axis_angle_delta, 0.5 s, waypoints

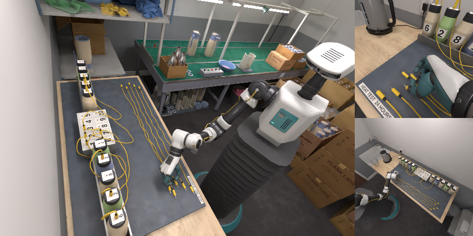R 551 -200 56, 2 49 -87, 100 -4 0, 10, tips 18 29 106, 18 65 108, 7 43 74, -10 40 66, -21 39 60. Base. Camera 947 -37 870, -62 -39 -68, -67 71 21

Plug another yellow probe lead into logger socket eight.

position: 1.9 -0.5 -2.5; rotation: -0.01 0.02 -1.00 22.7; gripper: 1.0; thumb: 0.0 0.0 0.0; index: 0.0 0.0 0.0; middle: 0.0 0.0 0.0; ring: 0.0 0.0 0.0; little: 0.0 0.0 -0.1
base: 0.0 0.0 0.0
